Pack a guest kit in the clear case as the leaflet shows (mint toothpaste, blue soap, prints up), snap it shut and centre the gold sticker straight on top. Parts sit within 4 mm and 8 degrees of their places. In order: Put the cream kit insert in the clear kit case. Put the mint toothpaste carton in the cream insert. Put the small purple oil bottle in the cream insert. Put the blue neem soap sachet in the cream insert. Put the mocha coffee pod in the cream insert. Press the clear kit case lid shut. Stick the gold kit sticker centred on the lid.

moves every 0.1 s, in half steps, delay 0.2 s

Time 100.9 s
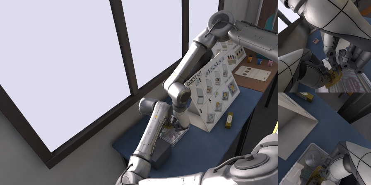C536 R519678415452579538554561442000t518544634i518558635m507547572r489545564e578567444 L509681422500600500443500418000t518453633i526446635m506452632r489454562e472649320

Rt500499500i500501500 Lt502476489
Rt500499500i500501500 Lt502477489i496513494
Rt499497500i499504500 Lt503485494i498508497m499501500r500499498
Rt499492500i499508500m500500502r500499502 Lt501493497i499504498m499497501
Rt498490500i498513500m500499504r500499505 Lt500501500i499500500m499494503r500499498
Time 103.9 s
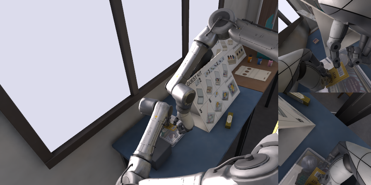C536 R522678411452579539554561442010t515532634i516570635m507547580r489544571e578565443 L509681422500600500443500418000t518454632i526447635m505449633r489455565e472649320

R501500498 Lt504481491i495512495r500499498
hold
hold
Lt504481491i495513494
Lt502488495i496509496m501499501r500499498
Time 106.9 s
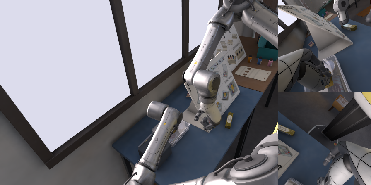C536 R547657394460586531559550436021t514525634i516577635m507547580r489544571e590547443 L518680413500600500443500418000t518455632i526445636m506447635r489455565e473653314

L496442492500498500500t497515502i501486501m501485501r500501504
L476446479500492500500t497520501i501482501m501481500r500501506
L456452462500486500500t497516500i500485499m501483500
L440458450500482500500t499508500i499491499
L432464444500480500500
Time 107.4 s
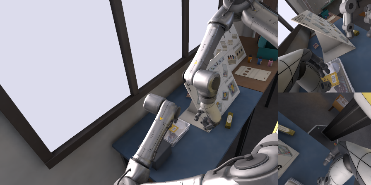C536 R547657394460586530559550436021t514525634i516577635m507547580r489544571e590547443 L514667410500600500447500415026t515471633i528429637m507430635r489457570e469647314

L431468442498480499500t500500501i499498500e481480431
L435472446498482499500
L448476459499484502500t500499501
L462482470499488502500
L482490484
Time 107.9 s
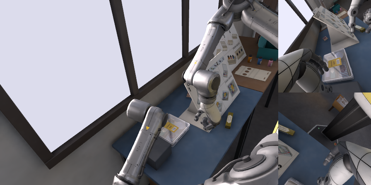C536 R547657394460586531559550436021t514525634i516577635m507547580r489544571e590547443 L495658395500600501463501407037t514476634i526423636m507423635r489457571e463641296

hold
hold
hold
hold
hold
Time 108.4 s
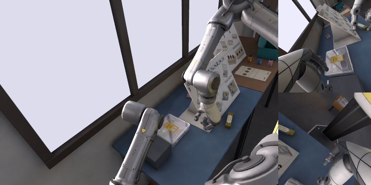C536 R547657394460586531559550436021t514525634i516577635m507547580r489544571e590547443 L491657392500600500466500406036t514475634i526423636m507423635r489457571e461639290

hold
hold
hold
hold
hold
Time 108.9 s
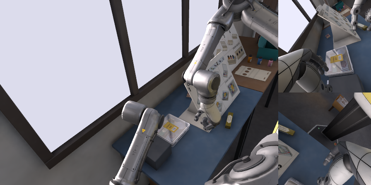C536 R547657394460586531559550436021t514525634i516577635m507547580r489544571e590547443 L491657392500600500466500406036t514475634i526423636m507423635r489457571e461639290

hold
hold
hold
hold
hold
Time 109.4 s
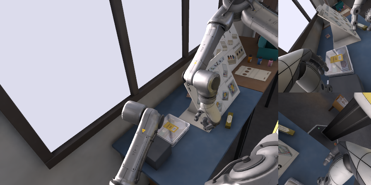C536 R547657394460586531559550436021t514525634i516577635m507547580r489544571e590547443 L491657392500600500466500406036t514475634i526423636m507423635r489457571e461639290

done
